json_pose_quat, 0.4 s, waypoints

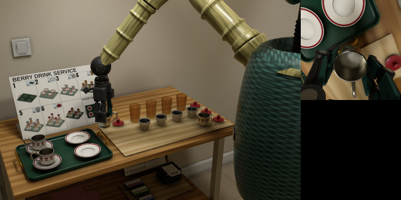R 747 -346 128, 0 0 -100, -8 -100 0, 56. Base. Camera 269 997 809, 18 -90 -39, -98 -19 0
{"arm": {"position": [0.747, -0.346, 0.128], "rotation": [0.000, 0.999, -0.042, -0.001], "gripper": 0.056}, "base": [0.000, 0.000, 0.000]}

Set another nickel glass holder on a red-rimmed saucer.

{"arm": {"position": [0.835, -0.314, 0.116], "rotation": [0.001, 0.992, 0.130, 0.005], "gripper": 0.050}}
